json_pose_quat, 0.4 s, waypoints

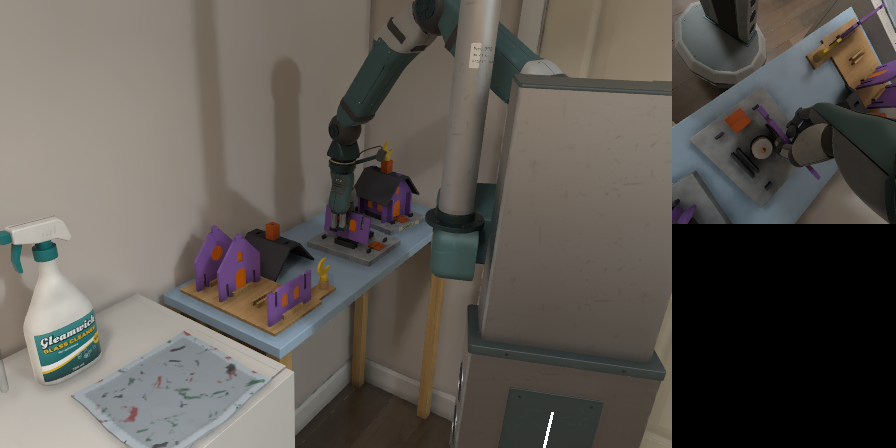R 389 415 67, 61 -11 -79, -75 23 -62, 0, tips 23 57 116, 23 67 96, 5 69 102. Base. Camera -836 202 582, 90 18 -40, 21 -98 2
{"arm": {"position": [0.389, 0.415, 0.067], "rotation": [0.221, -0.573, 0.751, -0.242], "gripper": 0.000, "thumb": [0.023, 0.057, 0.116], "index": [0.023, 0.067, 0.096], "middle": [0.005, 0.069, 0.102]}, "base": [0.000, 0.000, 0.000]}

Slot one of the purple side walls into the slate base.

{"arm": {"position": [0.389, 0.415, 0.054], "rotation": [0.233, -0.569, 0.752, -0.239], "thumb": [0.024, 0.067, 0.109], "index": [0.022, 0.066, 0.097], "middle": [0.005, 0.068, 0.102]}}
